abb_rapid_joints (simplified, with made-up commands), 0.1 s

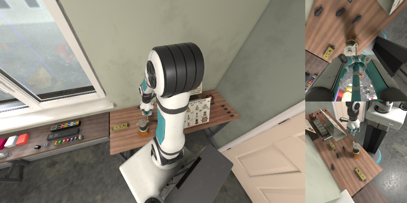R joints 23 4 139 0 37 -163, 372 -128 330, 0 0 -100, -77 64 0, 5, tips 0 -10 146, 10 -3 147, 6 9 146, -7 9 146, -10 -3 147. Torso joints 866. Base. Camera 0 136 1008, 49 -42 -76, -65 -76 0
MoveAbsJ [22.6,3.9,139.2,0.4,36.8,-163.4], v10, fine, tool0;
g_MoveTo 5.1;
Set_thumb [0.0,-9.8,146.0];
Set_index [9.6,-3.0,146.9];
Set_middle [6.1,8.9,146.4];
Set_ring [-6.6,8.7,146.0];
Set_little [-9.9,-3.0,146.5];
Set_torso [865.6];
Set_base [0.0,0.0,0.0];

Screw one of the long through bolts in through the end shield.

MoveAbsJ [22.3,4.0,139.3,-0.1,36.5,-162.7], v20, fine, tool0;
g_MoveTo 0.0;
Set_thumb [0.0,1.8,138.8];
Set_index [-9.4,4.0,133.1];
Set_middle [-3.9,-5.1,136.2];
Set_ring [4.2,-5.3,134.8];
Set_little [7.9,2.4,134.7];
Set_base [0.1,-0.1,0.0];
